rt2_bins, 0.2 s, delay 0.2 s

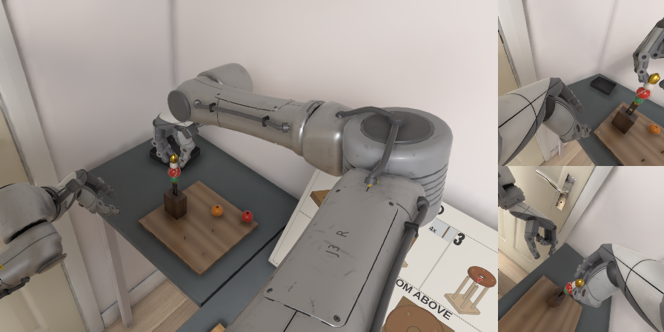R 678 50 183, 0 -1 -100, 23 97 -1, 18, tips 16 34 134, 26 68 135, 6 69 135, -11 46 61. L 584 151 90, 46 -48 -75, -72 -70 0, 15, tips 15 -29 135, 17 -72 135, 7 -47 80, -11 -44 71. Base. Camera 128 -264 737, 72 20 -67, 35 -93 10

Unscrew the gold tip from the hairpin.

0 127 129 128 128 127 65 204 128 128 128 128 128 128 128 129 128 128 128 130 128 128 128 128 128 128 218 128 128 128 128 128 128 128 128 128 128 128 128 128 128 128
